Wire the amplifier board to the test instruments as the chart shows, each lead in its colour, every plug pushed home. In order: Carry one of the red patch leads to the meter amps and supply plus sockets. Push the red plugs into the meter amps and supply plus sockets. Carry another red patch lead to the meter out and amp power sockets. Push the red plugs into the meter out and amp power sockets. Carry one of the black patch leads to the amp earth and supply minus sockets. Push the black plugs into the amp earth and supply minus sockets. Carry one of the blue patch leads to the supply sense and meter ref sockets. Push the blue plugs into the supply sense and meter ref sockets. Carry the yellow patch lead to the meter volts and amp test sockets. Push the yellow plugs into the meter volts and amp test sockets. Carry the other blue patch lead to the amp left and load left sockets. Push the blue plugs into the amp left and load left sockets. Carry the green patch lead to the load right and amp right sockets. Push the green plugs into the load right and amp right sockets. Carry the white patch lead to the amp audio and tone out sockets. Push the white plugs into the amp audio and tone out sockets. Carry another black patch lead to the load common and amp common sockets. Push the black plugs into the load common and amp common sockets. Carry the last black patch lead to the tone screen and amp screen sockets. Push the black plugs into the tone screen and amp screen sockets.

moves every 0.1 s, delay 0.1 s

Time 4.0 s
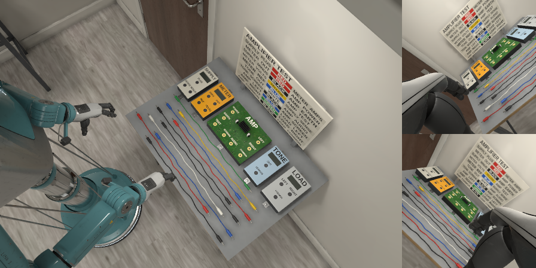C569 R459767304500600500578500562096t515488623i521606624m504606625e398697233 L408755357500600500422500438096t515512623i521394624m504394625e323712376

hold
R500495504 L499496506501500500500
R501486509499499499500 L497489517502501501500
R502476515498499497500 L496481528503501501500
R503470521498499496500 L494476536503501501500
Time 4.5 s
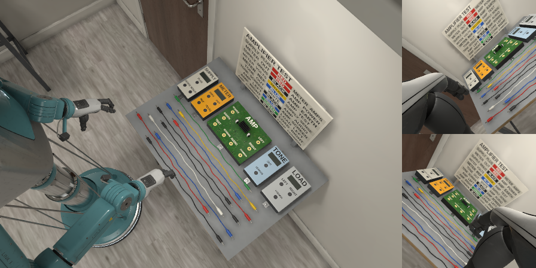C569 R459763306501600499578500563096t515488623i521606624m504606625e398698234 L407752362499600502421501439096t515512623i521394624m504394625e323712378

R503466524498499496500 L493473541504501501500
R503464524497499496500 L493471544505501502500e497495530
R503463524497498496500 L493470544505501502500
R504463525497498496500 L494470544504501502500
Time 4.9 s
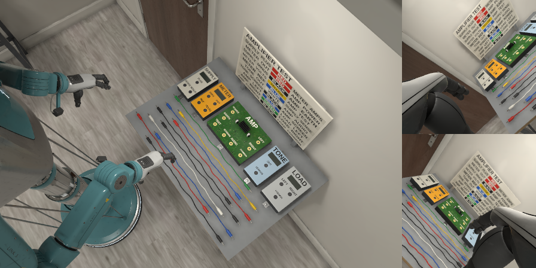C569 R460748316508600495577497564096t515488623i521606624m504606625e401700239 L404740380498600508420503440096t515512623i521394624m504394625e320710389

R504464525498499496500 L494471543504501502500
R503464525498499497500 L493471543505501502500
R503463524497499496500 L492471544505501502500
R503463524497498496500 L493471544505501501500e497486531
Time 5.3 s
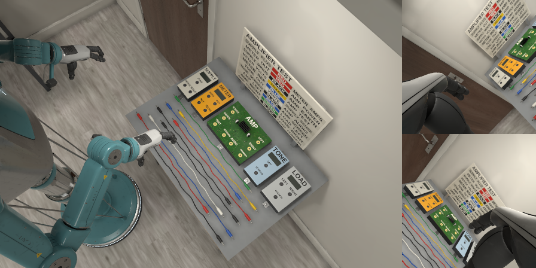C569 R462730328514599492575495566096t515488623i521606624m504606625e410704251 L400725401495599515419505442096t515512623i521394624m504394625e319706403

R503464525498498496500 L493471543505501501500
R503464525498499496500 L493471543505501502500
R503465523498499496500 L493472542504501502500
R503467521498499497500 L494473540504501501500
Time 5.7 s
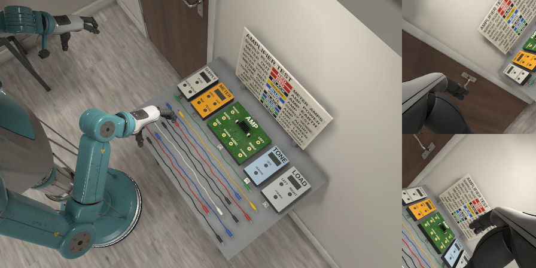C569 R464715338521597489573492568096t515488623i521606624m504606625e419705266 L397713420493597522418507444096t515512623i521394624m504394625e317699415

R503473518498499497500 L495478532504501501500
R502480514 L496483524
R501488508499500499500 L498490514
R500495503 L499496505501500500500
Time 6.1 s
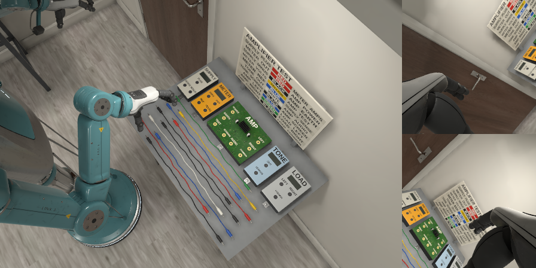C569 R465706344523596487573492568096t515488623i521606624m504606625e424703275 L395706431493596525417508445096t515512623i521394624m504394625e316695421

L500499501
hold
hold
R501501500 L500501500
R500503500e500503498 L500504500e500503500
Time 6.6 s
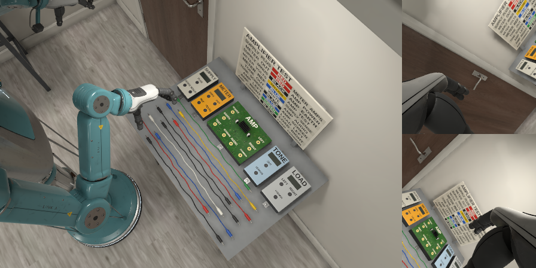C569 R465705344524596487572492568096t515488623i521606624m504606625e425703276 L395705432493596526417509445096t515512623i521394624m504394625e316694422

R500507500e499508499 L500508500e500509498
R500511500e498513501 L500511500e501514497
R500514500e498516501 L500514500e502517497
R500517500e499519501 L500518500e501520498
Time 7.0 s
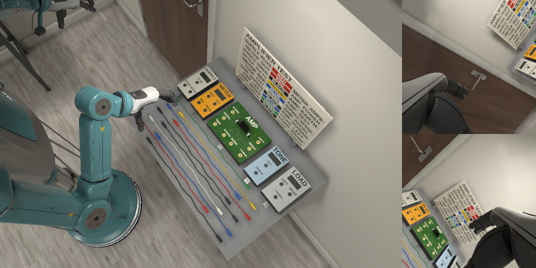C569 R465710344524596487572492568096t515488623i521606624m504606625e424708276 L395710432493596526417509445096t515512623i521394624m504394625e316699420

R500520500e498521500 L500521500e501523497
R500523500e497523499 L500523500e500524496
R500526500e495523498 L500526500e498524496
R500524501e497522499 L500523500e499523497
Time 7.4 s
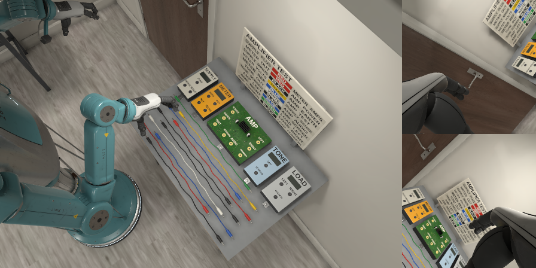C569 R465718344524596487572492568096t515488623i521606624m504606625e424715276 L395719432493596526417509445096t515512623i521394624m504394625e316707419

R500522501e498521500 L500521500e500522498
R500519500e499521501 L500519500e501521499
R500519500e499521500 L500520500e501521499
R500520500e499521500 L500520500e501521499
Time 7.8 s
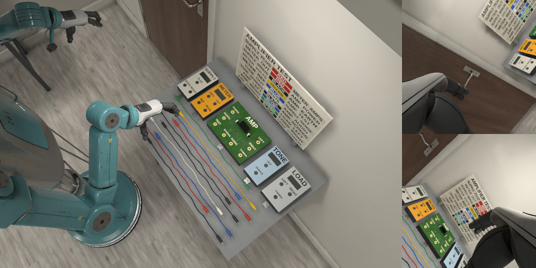C569 R465728344524596487573492568096t515488623i521606624m504606625e423724276 L395728432493596526417509445096t515512623i521394624m504394625e316717418

R500521500e499521499 L500521500e500522499
R500520500e499521500 L500520500e501522499
R500519500e500521501 L500519500e501521499
R500521500e499521500 L500521500e501522499
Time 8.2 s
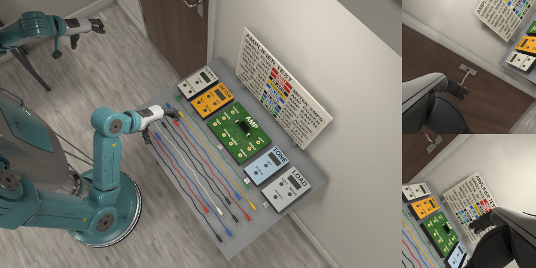C569 R465738344524596487572492568096t515488623i521606624m504606625e422735277 L395738432493596526417509445096t515512623i521394624m504394625e316728418

R500521500e499522500 L500521500e501522499
R500520500e500522501 L500520500e502522499
R500520500e500522500 L500520500e501522499
R501521500e499522500 L500521500e501522499
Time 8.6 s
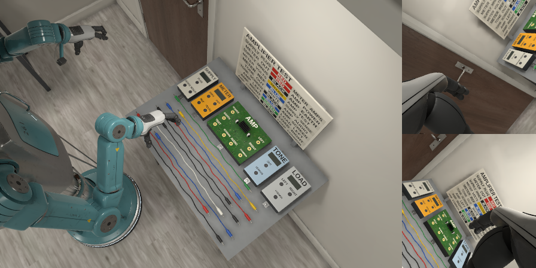C569 R465746344524596487572492568096t515488623i521606624m504606625e422742277 L395746432493596526417509445096t515512623i521394624m504394625e316735417

R500521500e499522500 L500521500e501522499
R500520500e500521501 L500520500e502522500
R500521500e500522500 L500521500e501522499
R500521500e500522501 L500521500e501522499
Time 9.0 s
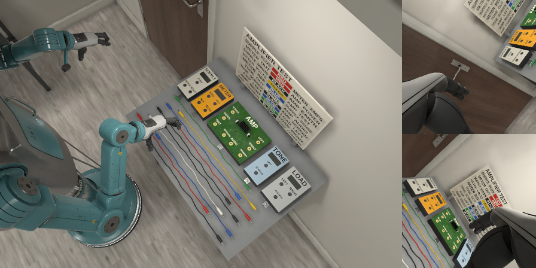C569 R465755344524596487572492568096t515488623i521606624m504606625e422751277 L395755432493596526417509445096t515512623i521394624m504394625e316745417

R500520500e500522501 L500521500e502522500
R500521500e500522501 L500521500e502523499
R500521500e500522501 L500521500e502523499
R500521500e500522501 L500521500e502523500
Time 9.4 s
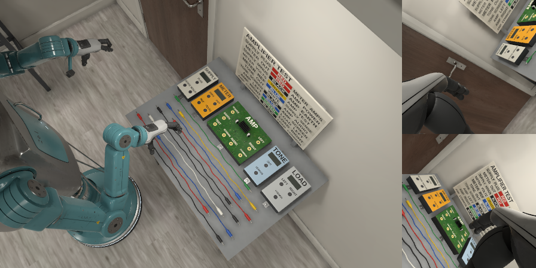C569 R465764344524596487573492568096t515488623i521606624m504606625e422761278 L395764432493596526417509445096t515512623i521394624m504394625e317755417

R500521500e500522501 L500522500e502523500
R500521501e500523501 L500522500e502523500
R500521501e500523502 L500521500e502523500
R500522500e499523501 L500521500e502523499
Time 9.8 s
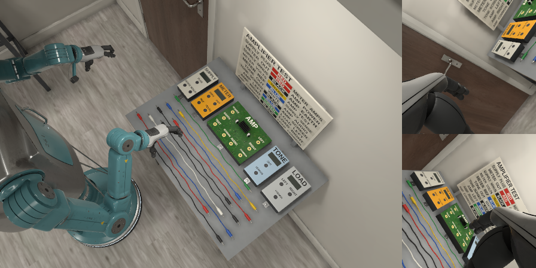C569 R465774344524596487572492568096t515488623i521606624m504606625e422773278 L395774432493596526417509445096t515512623i521394624m504394625e317767416

R500522500e499522501 L500521500e502523499
R500521500e500522501 L500521500e502523499
R500520500e501522501 L500521500e502523500
R500521500e500523501 L500522500e502523499
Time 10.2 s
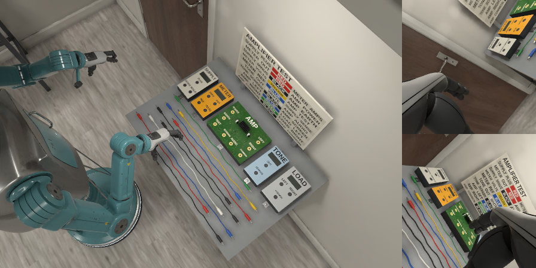C569 R465782344524596487572492568096t515488623i521606624m504606625e422780279 L395782432493596526417509445096t515512623i521394624m504394625e318775416

R500521500e500523501 L500521500e502523499
R500521500e499523501 L500520500e503523499
R500519500e500522502 L500519500e503523499
R500517500e501522504 L500517500e505522500
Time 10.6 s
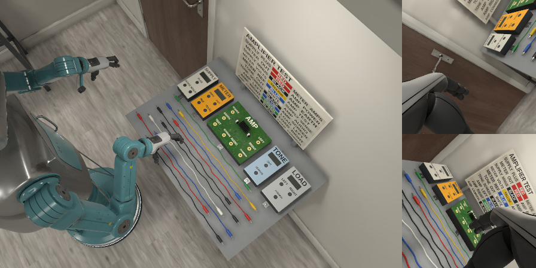C569 R465791344524596487572492568096t515488623i521606624m504606625e422790279 L395791432493596526417509445096t515512623i521394624m504394625e319785416

R500513500e503520505 L500513500e506521501
R500509500e502514504 L500509500e505515500
R500505500e499508502 L500506500e502509498
Re498503500 Le501504497
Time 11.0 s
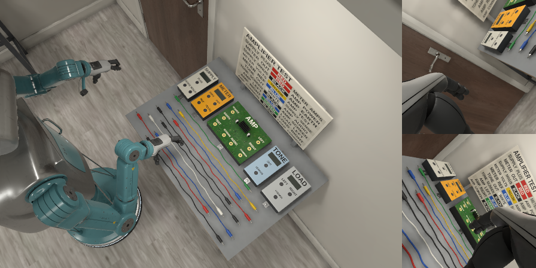C569 R465796344524596487572491568096t515488623i521606624m504606625e423799281 L396796432493596526417509445096t515512623i521394624m504394625e321794415

hold
R500501500500500500500 L500501500
hold
R500501500
hold
B505495499
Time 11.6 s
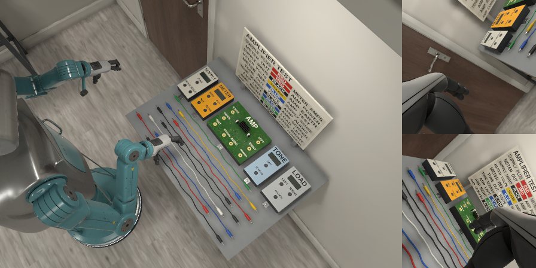C569 R465796344524596487572491568096t515488623i521606624m504606625e422799281 L395796432493596526417509445096t515512623i521394624m504394625e321794415

B513486498
B523476496
B530467495
B536461494
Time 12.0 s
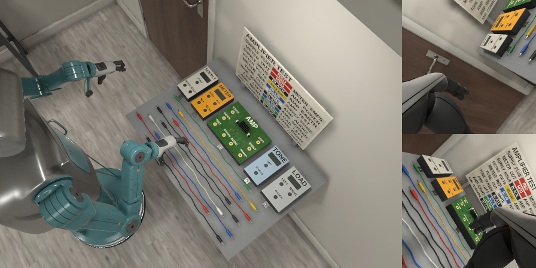C569 R472796342524596487573491568096t515488623i521606624m504606625e430799280 L403796430493596526417509445096t515512623i521394624m504394625e329794414

B540457493
B541456493
B540457493
B537460493
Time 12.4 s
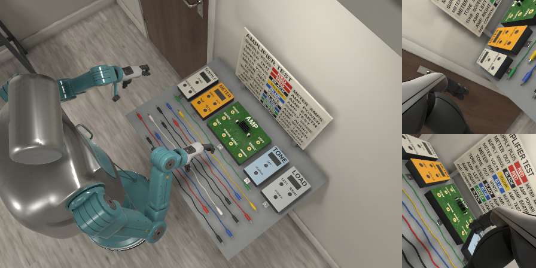C569 R498796336523596486574491566096t515488623i521606624m504606625e454799274 L431797425493596526416509447096t515512623i521394624m504394625e356794410

B532465494
B525473496
B517482497
B508492498
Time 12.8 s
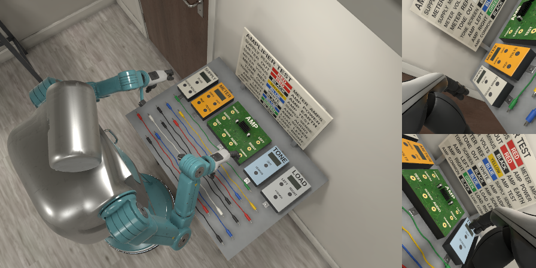C569 R520797329523596486575492565096t515488623i521606624m504606625e474799269 L455797420494596527415509449096t515512623i521394624m504394625e379794407

hold
hold
hold
hold
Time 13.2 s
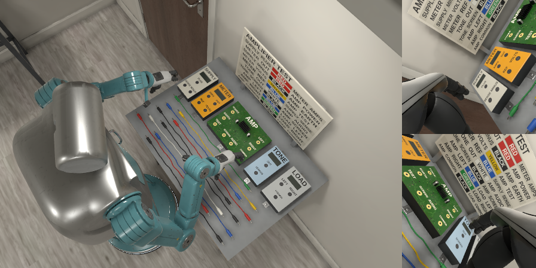C569 R522796329523596486576491565096t515488623i521606624m504606625e477799268 L457797420494596526414509449096t515512623i521394624m504394625e382794406

hold
hold
hold
Lm500503500
Li498500500m500520498
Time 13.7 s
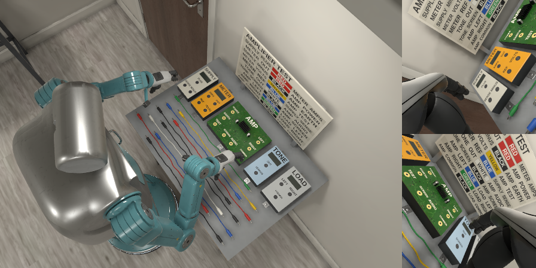C569 R522796329523596486576491565096t515488623i521606624m504606625e477799268 L457797420494596526414509449096t515512623i521394624m504394625e382794406

Li496500500m500547483
Li495500500m502555459
Lm502538455
Li498500500m502514469
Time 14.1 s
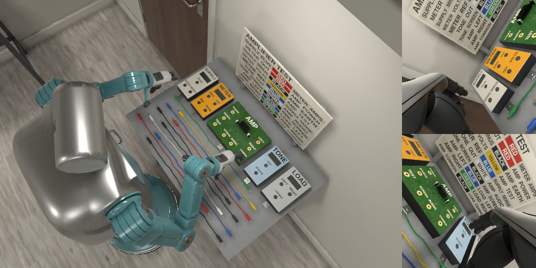C569 R522796329523596486576491565096t515488623i521606624m504606625e477799268 L457797420494596526414509449072t515512623i516395624m506454588e382794406

hold
Lm500500496
hold
Rm500497500
Ri498500500m500480498
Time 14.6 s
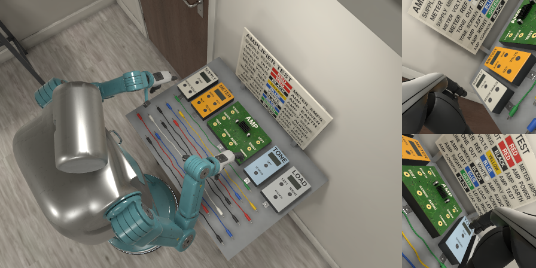C569 R522796329523596486576491565096t515488623i521606624m504606625e477799268 L457797420494596526414509449072t515512623i516394624m506456575e382794406

Ri496500500m500453483
Ri495500500m502445459
Rm502462455
Ri498500500m502486469
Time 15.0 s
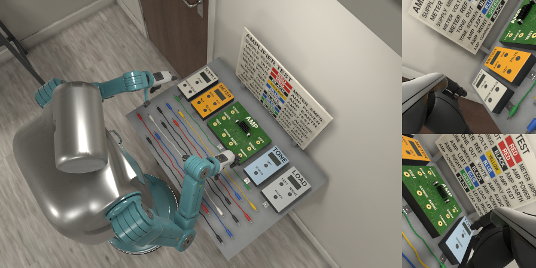C569 R522796329523596486576491565075t515488623i517605624m505550596e477799268 L457797420494596526414509449072t515512623i516394624m506456575e382794406

hold
Rm500500496
hold
Le498494511
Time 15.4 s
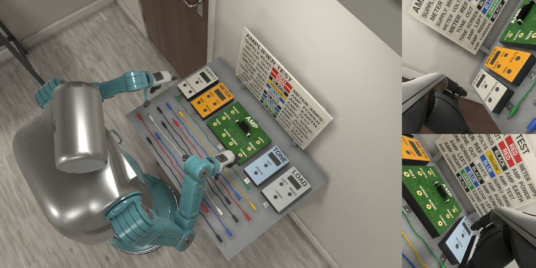C569 R522796329523596486576491565072t515488623i516605624m506544575e477799268 L457797420494596526414509449072t515512623i516394624m506456575e382794406

Le495484525
Le494478532
Le494475532
Le496474530
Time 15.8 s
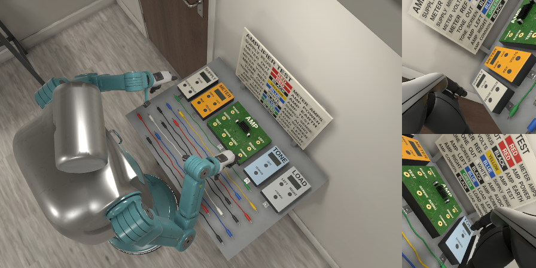C569 R522796329523596486576491565072t515488623i516606624m506544575e477799268 L457797419494596527414509449072t515512623i516394624m506456575e380786418

Le497473528
R501501498499500499500t500504501i500496501 L501501498500500501500t500496501i500504501e502478521
R504504493497501498500t500510501i500491501 L503504494503499502500t500490501i500509501e510492507
R507509487494501496500t500512501i500488501 L505509488505500503500t500488501i500512501e514504496
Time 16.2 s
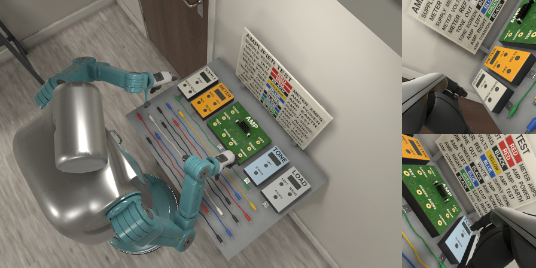C569 R523797328524596485576491565068t515490624i516602625m506544575e477799268 L458797419493596528415509449068t515510624i516398625m506456575e379778426

R509514481491502494500t500513500i500487500 L506513483507503501500t500487500i500513500
R510515479490502494500t500512500i500487500 L506514482508506497500t500488500i500513500
R509513482491502495500t500512500i500487500 L504513484507509492500t500488500i500513500
R507511486493501495500t500513500i500487500 L502511487504512488500t500487500i500513500
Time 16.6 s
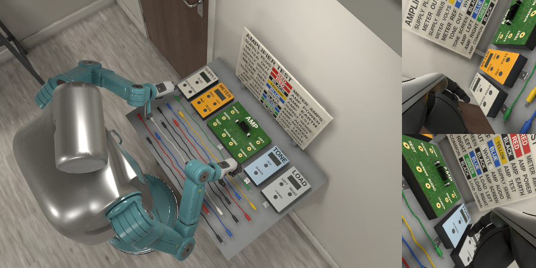C569 R527802320531591472577494564043t515507624i516585625m506544575e477798260 L460802412496592538412515455043t515493624i516415625m506456575e383781424

R506510488494501496500t500512500i500488500 L500511490502513487500t500488500i500512500
R506510488494501496500t500510500i500488500 L500510490502513487500t500490500i500512500
R506511488494501496500t500509500i500489500 L501510490501513488500t500491500i500511500
R507513486493501496500t500509500i500490500 L502512489502512489500t500491500i500510500
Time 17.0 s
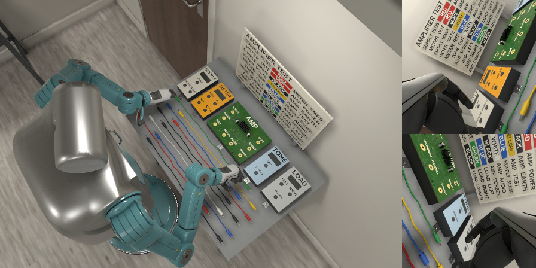C569 R530806314536586463577495563021t515520624i516570625m506544575e476797255 L462806408521589540410533473021t515480624i516430625m506456575e371780424

R509517482491502495500t500510500i500495500 L504517485504509490500t500490500i500505500
R510519480490502494500t500501500 L506520482507504494500t500499500
R509517483491501494500t501511497i502487496m500500498 L507517484509496502500t501489497i502513496m500500498
R507514487493501495500t500503500i500498500m500500499 L507513487509490507500t500497500i500502500m500500499
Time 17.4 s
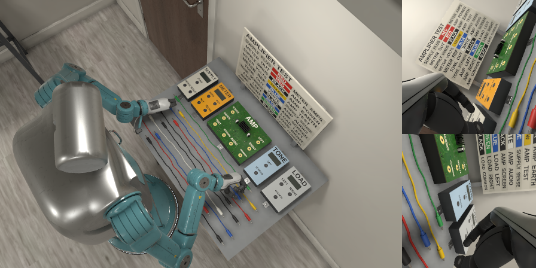C569 R535814305542576450579497562007t515530624i516560625m506544574e475796247 L464814401532583547411543484007t515470624i516440625m506456574e367785418

R505511490495501497500t500507498i500495498 L506510490508488510500t500493498i500505498e533524475
R504509492496501498500t499496501i498505502m500500501 L505509491508488511500t499504501i498495502m500500501e534519475
R504508493496501498500t500501500i500499500 L506508493507487512500t500499500i500501500e534516474
R503508493496500498500t501509497i502492497m500500498 L505508493507487512500t501491497i502508497m500500498
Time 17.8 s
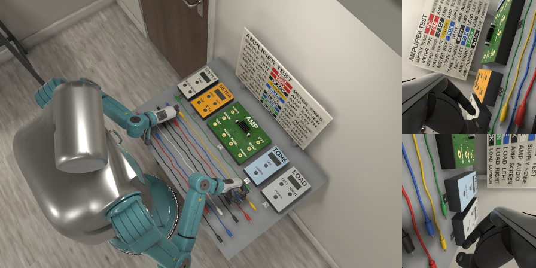C569 R536818302544571445579498561003t515533624i516559625m506544574e474795246 L466818398513580559410534474003t515467624i516441625m506456574e378793409

R503508493497500498500t500500501i500503501m500499500 L505507493506488512500t500500501i500497501m500500501
R503508493497500498500m500500501 L506507493506488512500m500500501e528510470
R503508494496501498500t499494502i498507502 L506508494506488513500t499506502i498493502
R504508494496501497500 L505509494505489513500
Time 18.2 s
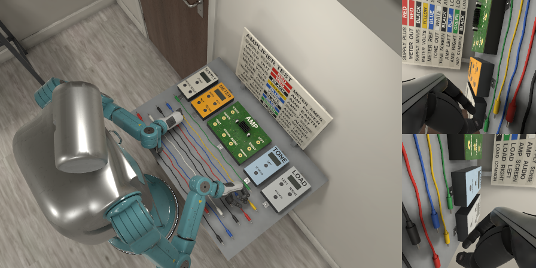C569 R538821298546566441580499560004t515533624i516561626m506544574e473795244 L467821395483573566411518457004t515467624i516439626m506456575e394798394

R504509493496500497500 L506509494505490513500
R504510492496500498500 L506510493505490514500
R505511491495501497500 L506512492505490513500
R505513490494501497500 L506514492505492512500
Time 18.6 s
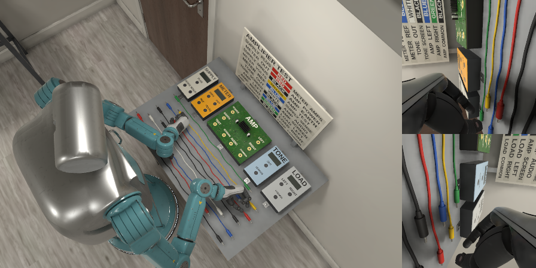C569 R540825295548560436580499560005t515532624i515561625m506544575e473794243 L469825392459562567417505445005t515468624i515439625m506456575e406798384

R505516489494501497500 L505515491505495509500
R505514490495500497500 L504513491505498506500
R502508495497500498500 L502507495
L501502499
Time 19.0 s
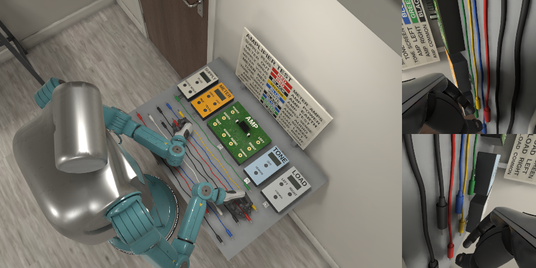C569 R542830291550553432581500559005t515532624i515561625m506544575e472794242 L470830389450553569419500441005t515468624i515439625m506456575e412796378

R500500500
hold
R501502499 L500502500
R502506498 L498508502e501499505
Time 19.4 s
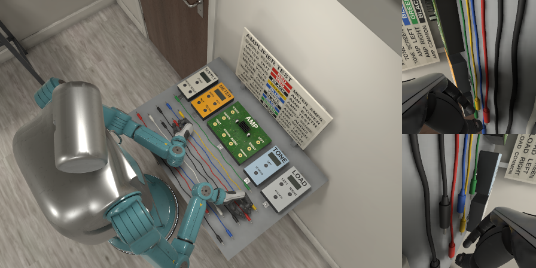C569 R542831291550553431581500559005t515532624i515561625m506544575e472794242 L470830389451553569419500441005t515468624i515439625m506456575e412796378

R502510497 L497512504500500501500e502498508
R502510497 L498511504e502499507
R501509498 L499509502e502499504
R501506499 L499506501e502498504
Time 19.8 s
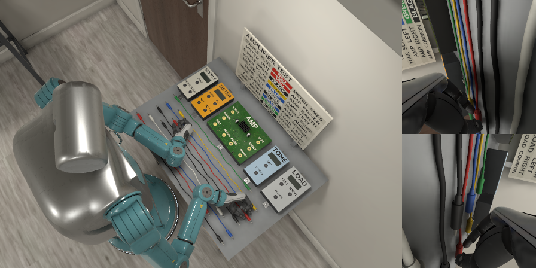C569 R543834289550553431581500559005t515532624i515561625m506544575e472795242 L469835390450553569419500441005t515468624i515439625m506456575e412796380

R500504500 L500503501e502498503
L500502500e501499501
hold
Li500499500
hold
